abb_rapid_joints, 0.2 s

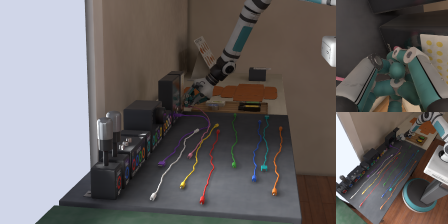R joints 32 69 82 -67 -23 112, 714 -301 44, 68 0 -74, 23 -95 21, 15, tips 0 13 126, 4 -5 142, -1 16 147, 15 -10 104, 22 8 81. Torso joints 813. Base. Camera 359 1984 519, 19 -96 -21, -98 -19 0
MoveAbsJ [32.0,69.3,82.4,-66.8,-23.1,112.1], vmax, fine, tool0;
g_MoveTo 15.4;
Set_thumb [0.0,13.1,125.7];
Set_index [3.7,-4.8,142.3];
Set_middle [-1.3,16.1,146.5];
Set_ring [14.7,-10.2,104.2];
Set_little [22.0,8.0,80.5];
Set_torso [812.7];
Set_base [0.0,0.0,0.0];

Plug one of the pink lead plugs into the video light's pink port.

MoveAbsJ [31.6,69.9,80.8,-68.4,-22.6,114.1], vmax, fine, tool0;
g_MoveTo 19.3;
Set_thumb [0.0,27.5,102.2];
Set_index [-0.6,7.3,136.9];
Set_middle [2.5,2.9,142.9];
Set_ring [12.0,-16.6,93.4];
Set_little [19.7,6.0,93.3];
